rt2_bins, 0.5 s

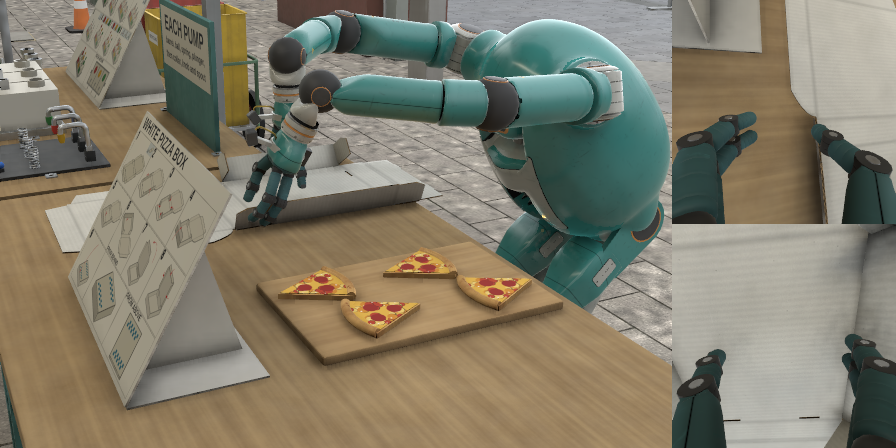R 636 -44 42, 1 1 -100, -5 -100 -1, 126, tips 0 -75 146, 12 74 147, -12 74 146. L 798 194 73, 44 -22 -87, -13 -97 18, 60, tips 0 39 146, 12 -38 147, -12 -38 147. Base. Camera 1320 1634 647, -40 -84 -37, -90 43 0

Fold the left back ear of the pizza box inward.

0 129 129 99 127 129 128 0 128 128 128 128 128 128 128 128 128 128 121 98 127 131 128 134 128 128 128 128 128 128 128 128 128 128 128 128
